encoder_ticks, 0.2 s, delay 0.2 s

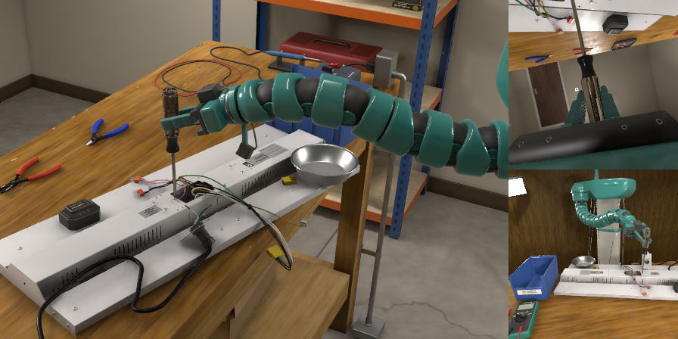R joints -49 26 -9 8 -21 -15 18, 570 599 222, 56 74 -38, -80 61 0, 25. Torso joints 696. Camera -632 850 808, 82 -29 -49, -31 -95 3
1488,2346,1943,2138,1805,1878,2251,25,696

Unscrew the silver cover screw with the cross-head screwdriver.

1614,2357,1884,2115,1928,1899,2122,0,696
